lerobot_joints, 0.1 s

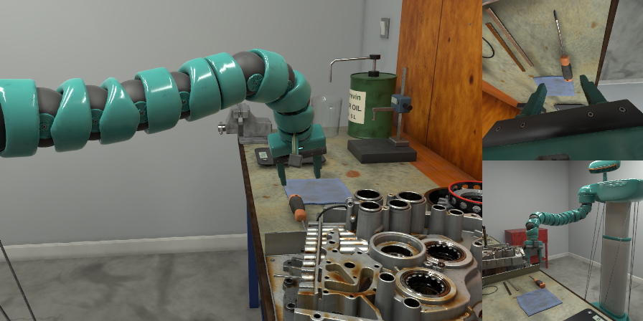R joints 20 27 -22 4 14 -28 -69, 790 80 987, 16 43 -89, -98 0 -18, 65. Torso joints 718. Camera 627 -804 1335, 4 94 -33, 100 -5 -3
{"j1.pos": 20.2, "j2.pos": 27.4, "j3.pos": -22.0, "j4.pos": 4.3, "j5.pos": 13.9, "j6.pos": -27.6, "j7.pos": -69.4, "grip.pos": 59, "t1.pos": 718.5}

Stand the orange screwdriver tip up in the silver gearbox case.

{"j1.pos": 20.4, "j2.pos": 27.2, "j3.pos": -22.1, "j4.pos": 4.6, "j5.pos": 13.5, "j6.pos": -27.9, "j7.pos": -69.3, "grip.pos": 59, "t1.pos": 700.0}
